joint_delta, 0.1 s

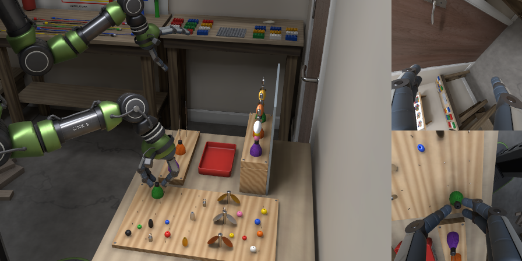R joints -3 -15 112 -23 -68 -139, 409 -238 48, -6 4 -100, -82 56 7, 18, tips 0 -18 145, 12 18 146, -12 17 147. L joints 0 9 109 0 -102 0, 642 221 226, 83 0 -56, -56 0 -83, 126, tips 0 75 145, 12 -74 147, -12 -74 147. Torso joints 778. Base. Camera 126 -1176 826, 33 78 -53, 92 -40 -1

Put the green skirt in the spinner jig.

R500500500500500501495t500504500i500495500m500495500 B500500500
